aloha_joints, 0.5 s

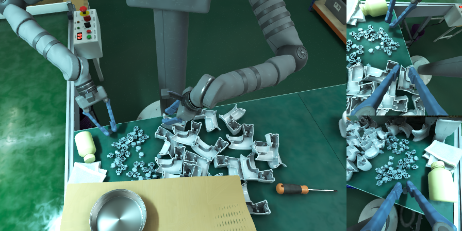R joints 57 57 -91 115 -148 42 16, 506 -150 37, 44 46 -78, 72 -69 0, 13. L joints 47 37 -59 104 -124 95 -68, 447 62 91, -17 -50 -85, -99 10 14, 26. Camera 980 166 872, -57 -9 -82, -16 99 0
[0.825, 0.654, -1.034, 1.811, -2.169, 1.659, -1.182, 0.21, 0.997, 0.991, -1.582, 2.008, -2.578, 0.735, 0.287, 0.10]

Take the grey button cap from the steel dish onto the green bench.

[0.824, 0.655, -1.033, 1.812, -2.170, 1.658, -1.180, 0.21, 0.967, 0.977, -1.581, 1.977, -2.594, 0.709, 0.292, 0.09]
